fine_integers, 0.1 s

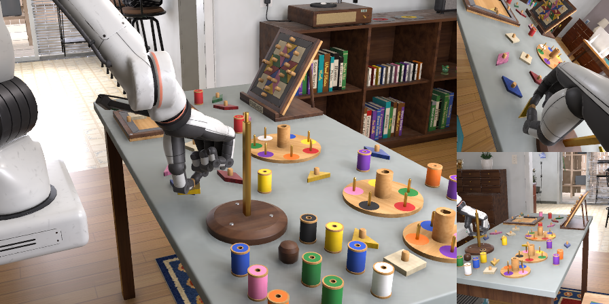R 393 -121 798, 4 3 -100, 80 60 5, 0, tips 24 50 154, 26 78 157, 9 62 97, -14 57 87, -30 57 78. Base. Camera 75 -1003 1246, 38 85 -37, 91 -41 -1
39322,-12125,79847,13940,27865,749,0,2431,5041,15444,2610,7830,15689,928,6154,9690,-1360,5702,8699,-2961,5706,7792,0,0,0

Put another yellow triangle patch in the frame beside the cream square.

39522,-8419,81423,12843,28408,763,0,2512,5622,15226,2701,7277,15441,928,6154,9290,-1459,5802,8299,-2961,5806,7492,-1,19,-2
